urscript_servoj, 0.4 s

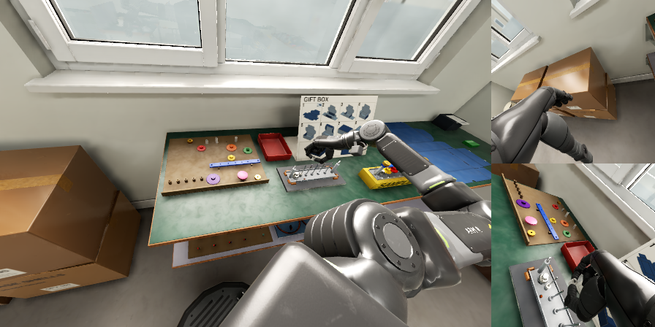R joints 114 131 -102 99 110 -60 -44, 220 -622 109, 8 6 -99, 99 9 9, 1, tips 18 35 106, 19 56 108, 6 45 62, -10 43 56, -22 42 51. L joints 110 66 -83 128 72 -83 63, 450 241 249, 0 0 -100, -100 0 0, 96, tips 15 12 123, 21 -106 124, 4 -106 125, -13 -107 122, -28 -104 102. Torso joints 197. Base. Head -46 41. Camera 119 -61 560, 43 -54 -73, -71 -70 10
servoj([1.9830, 2.2951, -1.7839, 1.7207, 1.9260, -1.0541, -0.7727]) # right
rq_move(253) # right
set_thumb([0.018, 0.035, 0.106]) # right
set_index([0.019, 0.056, 0.108]) # right
set_middle([0.006, 0.045, 0.062]) # right
set_ring([-0.010, 0.043, 0.056]) # right
set_little([-0.022, 0.042, 0.051]) # right
servoj([1.9220, 1.1528, -1.4560, 2.2373, 1.2554, -1.4561, 1.0929]) # left
rq_move(0) # left
set_thumb([0.015, 0.012, 0.123]) # left
set_index([0.021, -0.106, 0.124]) # left
set_middle([0.004, -0.106, 0.125]) # left
set_ring([-0.013, -0.107, 0.122]) # left
set_little([-0.028, -0.104, 0.102]) # left
set_torso([0.197])
set_base([0.000, 0.000, 0.0000])
set_head([-0.7977, 0.7212])

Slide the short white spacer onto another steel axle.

servoj([1.9917, 2.3045, -1.7949, 1.7102, 1.9290, -1.0645, -0.7949]) # right
rq_move(255) # right
set_thumb([0.019, 0.041, 0.103]) # right
set_index([0.020, 0.051, 0.105]) # right
set_ring([-0.010, 0.043, 0.055]) # right
set_little([-0.021, 0.041, 0.051]) # right
servoj([1.9254, 1.1531, -1.4536, 2.2381, 1.2586, -1.4591, 1.0923]) # left
set_torso([0.196])
set_base([0.000, 0.000, -0.0002])
